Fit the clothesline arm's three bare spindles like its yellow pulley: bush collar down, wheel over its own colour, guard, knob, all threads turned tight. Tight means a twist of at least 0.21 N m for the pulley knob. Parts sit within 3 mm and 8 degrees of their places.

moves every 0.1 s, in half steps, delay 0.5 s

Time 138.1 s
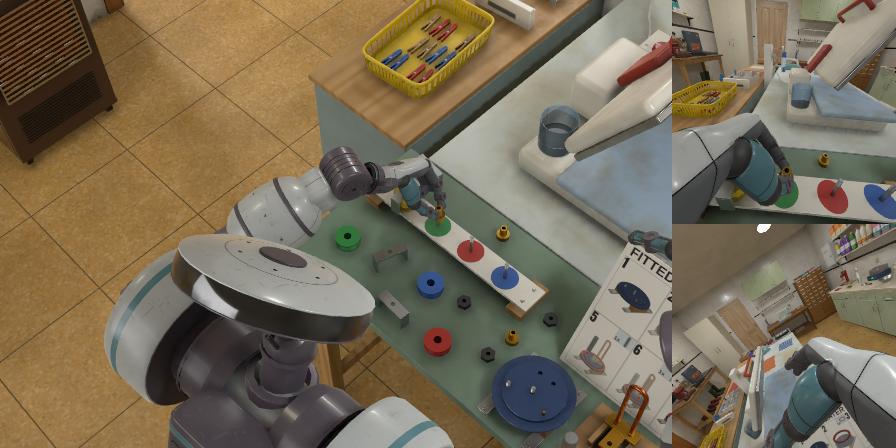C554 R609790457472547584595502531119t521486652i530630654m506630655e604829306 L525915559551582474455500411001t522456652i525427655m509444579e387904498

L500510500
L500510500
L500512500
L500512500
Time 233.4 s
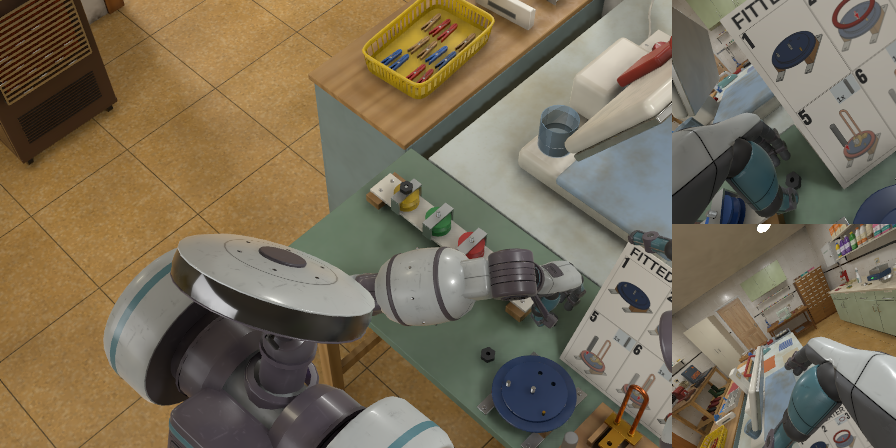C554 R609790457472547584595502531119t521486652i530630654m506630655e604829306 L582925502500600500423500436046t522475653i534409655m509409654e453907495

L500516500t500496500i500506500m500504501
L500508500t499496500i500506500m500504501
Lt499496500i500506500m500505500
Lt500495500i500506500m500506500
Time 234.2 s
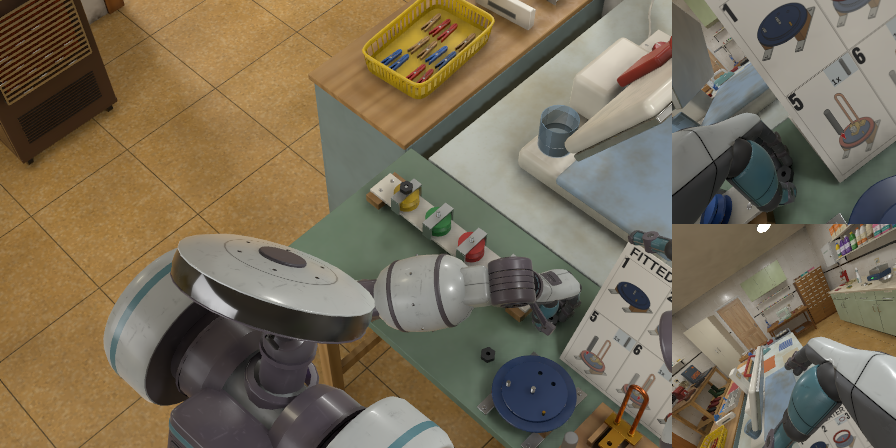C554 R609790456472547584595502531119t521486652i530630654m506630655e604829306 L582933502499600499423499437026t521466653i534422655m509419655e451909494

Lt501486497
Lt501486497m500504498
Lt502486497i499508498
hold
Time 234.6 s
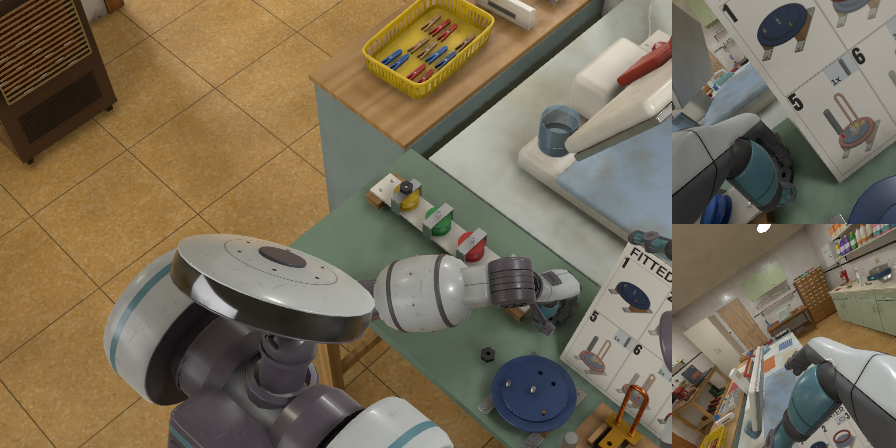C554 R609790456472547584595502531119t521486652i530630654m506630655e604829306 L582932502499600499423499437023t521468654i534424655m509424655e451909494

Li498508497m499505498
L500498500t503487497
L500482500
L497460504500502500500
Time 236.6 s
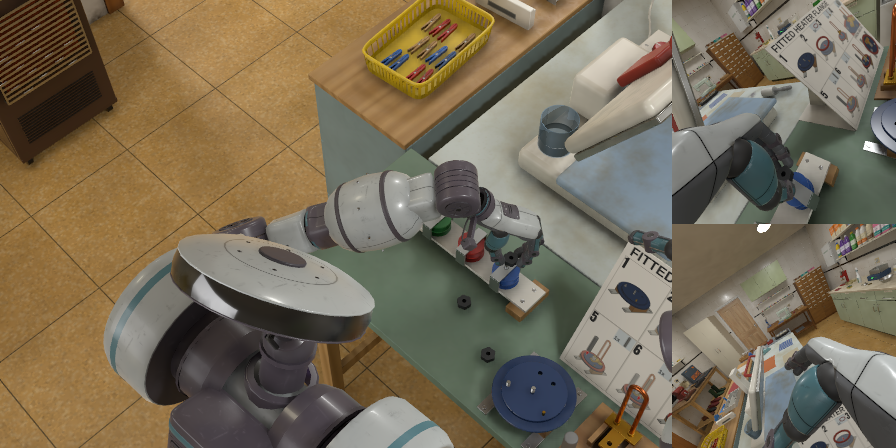C554 R609790457472547584595502531119t521486652i530630654m506630655e604829306 L560908525499600500401499485020t521464653i534425655m509423654e429893519

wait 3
L500502500497500499500
hold
L499506498497500499500
L499510498
L500512500
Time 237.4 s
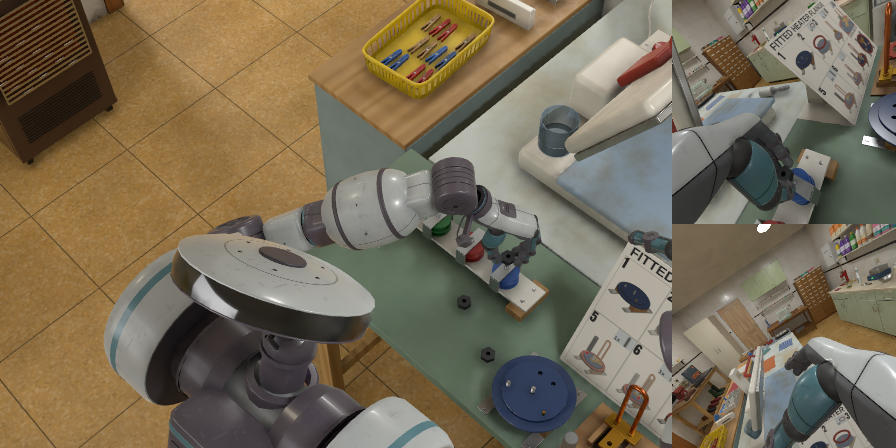C554 R609790457472547584595502531119t521486652i530630654m506630655e604829306 L560909525499600499401499486020t521464653i534425655m509423654e428893519

L500512500
L500512500
L500512500
L500510500
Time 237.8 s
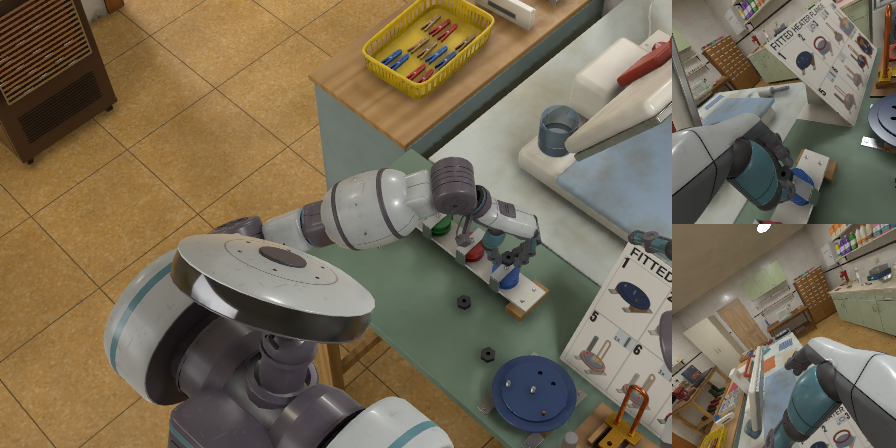C554 R609790457472547584595502531119t521486652i530630654m506630655e604829306 L560910525500600497401499486020t521464653i534425655m509423654e428894519

L500512500
L500510500
L500506500t503485496m500505498
L500500500t503483496i498511496m500506498
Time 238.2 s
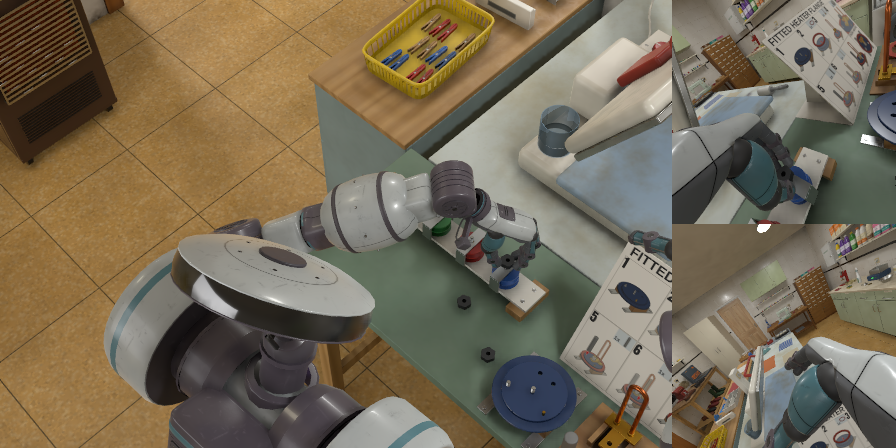C554 R609790457472547584595502531119t521486652i530630654m506630655e604829306 L560913525500600497401499486020t521464653i534425655m509423654e427894518

hold
Lt503482495
hold
hold
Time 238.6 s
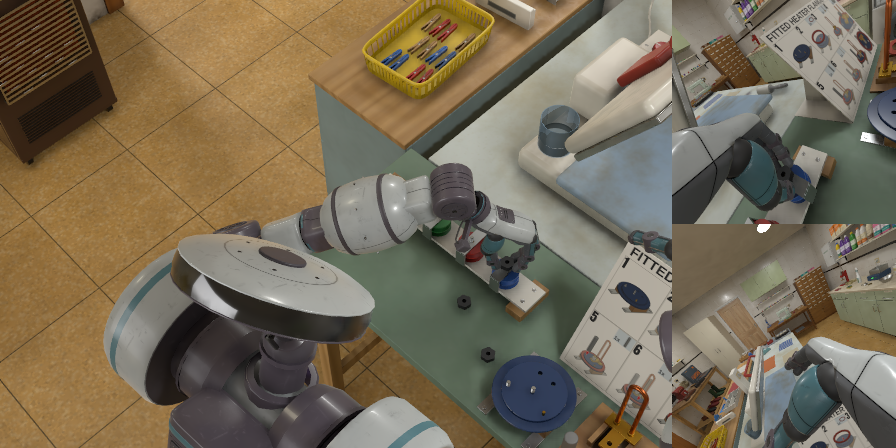C554 R609790456472547584595502531119t521486652i530630654m506630655e604829306 L560914525500600497401500486020t521465653i534425655m509423654e427895518

hold
L500500500500502500500t502488498i499507498m499504499
L500500500500506500500t500497500i500502500m500501500
L500498500500508500500t500501500i500499500m500499500
L500498500500508500500
L500500500500506500500t500501499i499499499m500499499
L498500501500504500500m500499500
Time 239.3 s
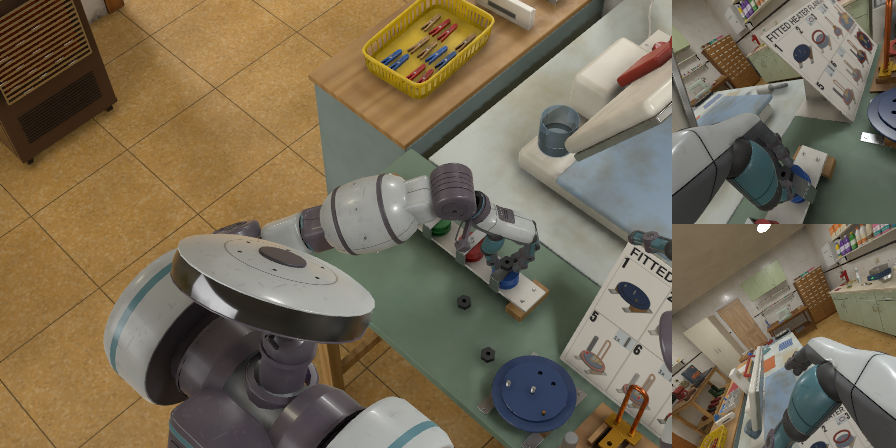C554 R609790457472547584595502531119t521486652i530630654m506630655e604829306 L560914525500600497401499486020t521465653i534425655m509423654e427895518

L487500518502494499500t500503500i500497500m500496500
L475502531504484500500t500505500i500491500m500493500
L474504507t500504500i500492499m500494500
L480504474t501501500i498498498m500497500
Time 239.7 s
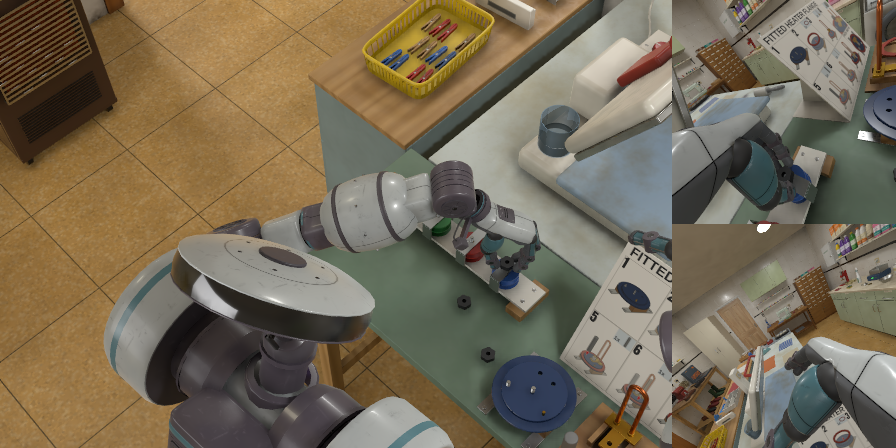C554 R609790457472547584595502531119t521486652i530630654m506630655e604829306 L560914525500600498400500491024t521467654i534423655m509422655e427894519

L499502454t501498500i499503498
L518500452i499508498
L534502465i500507499m501507499
L538500492i500503500m500508498
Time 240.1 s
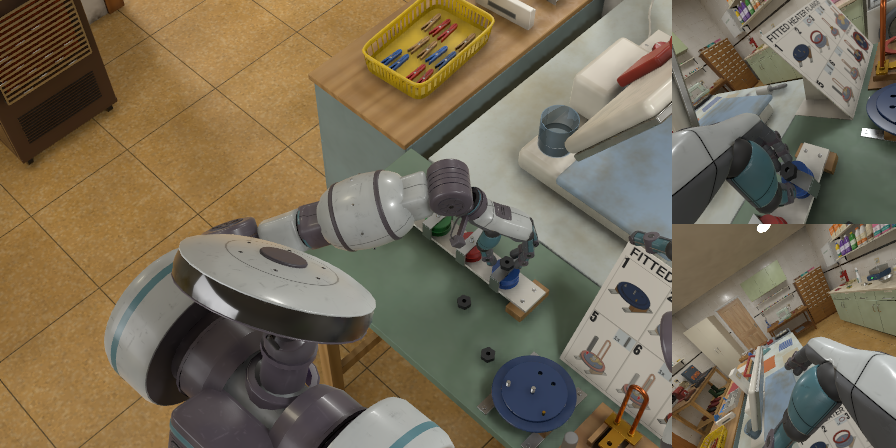C554 R610790456472547584595502531119t521486652i530630654m506630655e604829306 L557914527500600499401500485038t521471653i534409656m509416654e423894518

L532498524i500501501m500503499
L518502545m499500500
L497502551t499499500m500499501
L478502554t492494499
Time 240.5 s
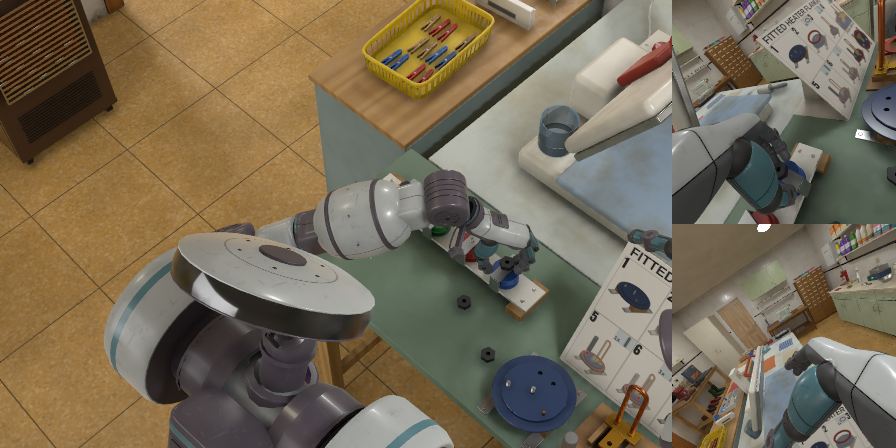C554 R609790457472547584595502531119t521486652i530630654m506630655e604829306 L559914520500600500401500485037t521469653i533413654m509411655e427896516

L466502535t490490499m500499500
L462502506500500500500t495492499
L468502473t500498500
L482498455t501501500
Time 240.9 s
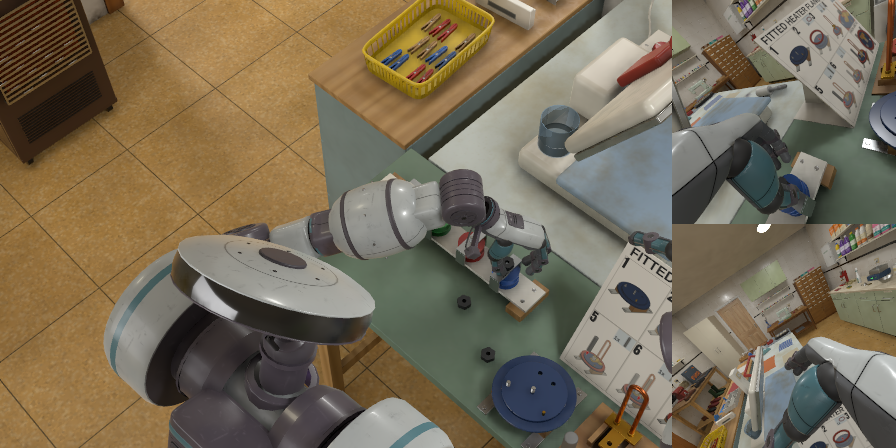C554 R609790456472547584595502530119t521486652i530630654m506630655e604829306 L564914524499600499401499485040t530476654i533415654m509416654e430895518

L501500445500500500500i500506499
L517500451i500510499
L531502468i500507499m501506499
L538500494i500501500m501507498
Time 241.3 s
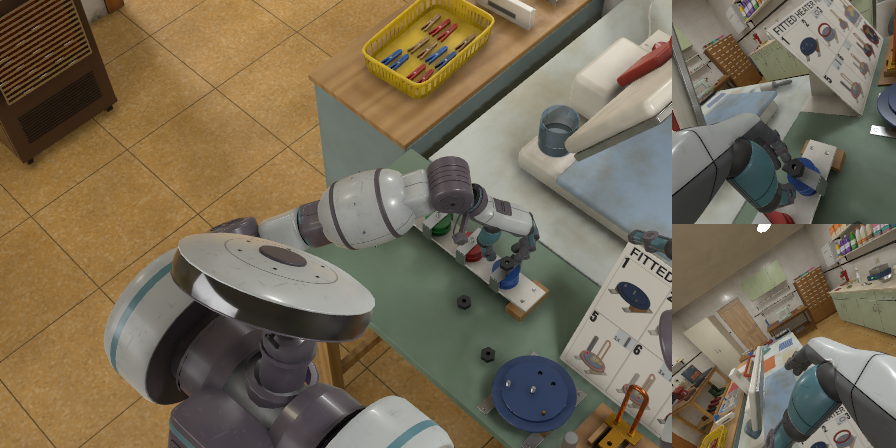C554 R609790457472547584595502531119t521486652i530630654m506630655e604829306 L557914529500600500401500484034t520467653i533410655m509415655e423894518

L532500524i500499500
L520502544i500498500m500501500
L498500553m500499500
L478502554t493494499
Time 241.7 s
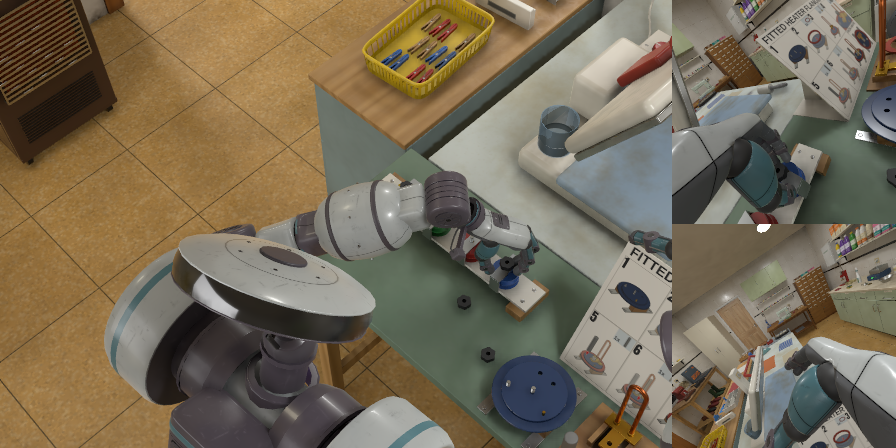C554 R609790457472547584595502531119t521486652i530630654m506630655e604829306 L559914520500600500401500484034t521468653i533416655m509412655e427897516

L466502535t491489498m500499500
L462504504t496492498
L468502473t500498500
L481498454t501501500
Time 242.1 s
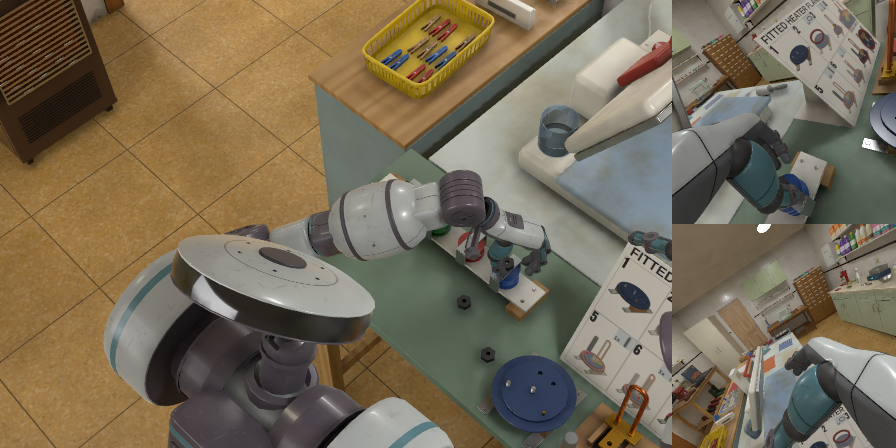C554 R609790456472547584595502530119t521486652i530630654m506630655e604829306 L564914524499600499401499484040t529476654i534416654m509416654e430895517

L501500445
L517500451t501501500i499510499
L531502468i499507499m501507499
L539500493i500501500m500508499
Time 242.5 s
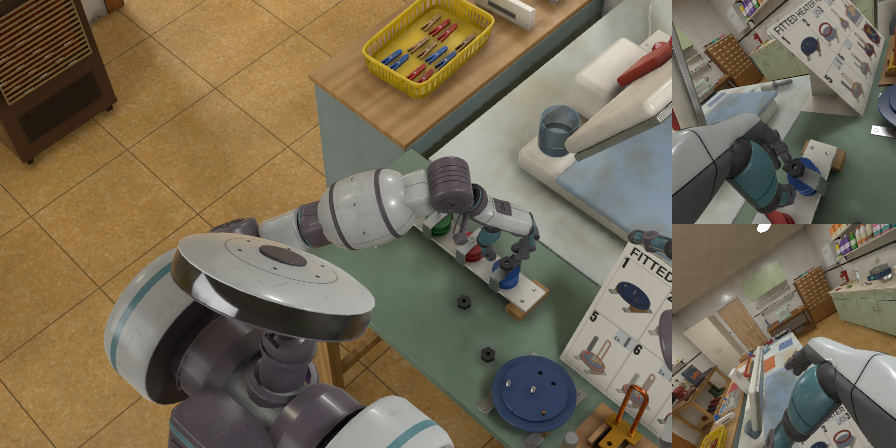C554 R609790457472547584595502531119t521486652i530630654m506630655e604829306 L557914529500600500401500484034t520467652i534410655m509415654e423895518

L533498526m500503499
L520502544m499500500
L498500553i500499500m500499500
L483502554t493494499
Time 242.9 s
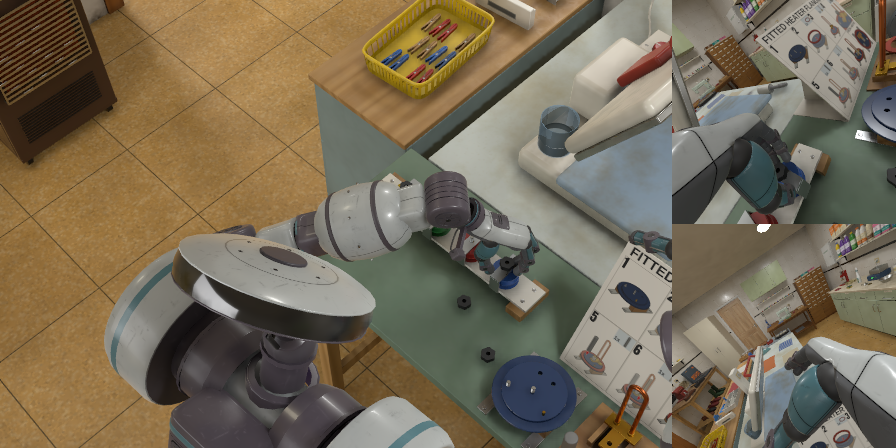C554 R610790457472547584595502530119t521486652i530630654m506630655e604829306 L559915520500600500401500484034t521468653i533416655m509411655e426897515

L484502540t491489499m500499500
Lt495490499
L500502500t499498500
Lt501501500
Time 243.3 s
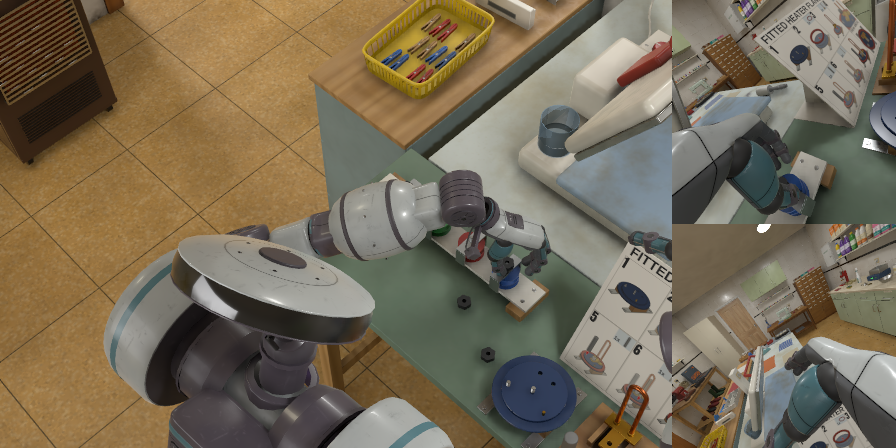C554 R609790456472547584595502530119t521486652i530630654m506630655e604829306 L564914524499600499401499484040t529476654i534416655m509416654e431895517

hold
hold
L498502501t501501500
L498502501
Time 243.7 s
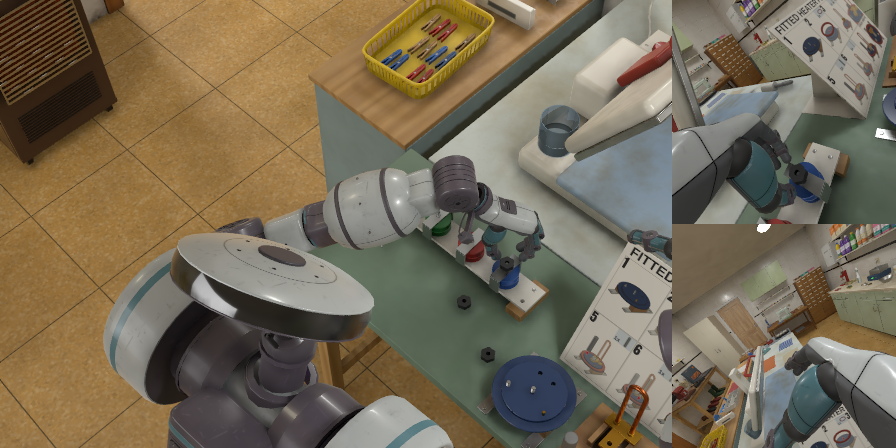C554 R609790457472547584595502531119t521486652i530630654m506630655e604829306 L562915531500600499401500484031t519466653i533416654m509415654e428894519

hold
hold
L480500497
L464500491500498500500
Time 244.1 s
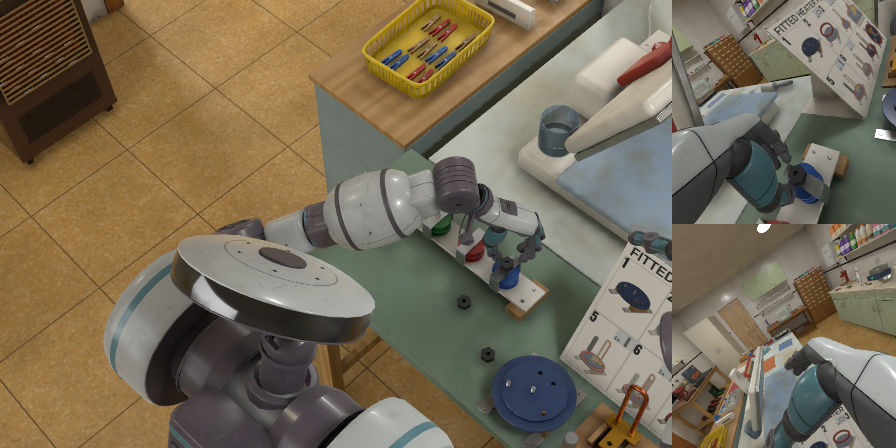C554 R609790457472547584595502531119t521486652i530630654m506630655e604829306 L561915531500600500401500484033t521468653i533416654m509415654e428894518

L467500474
L481498458
L501502445i500507499
L519500450i500512498
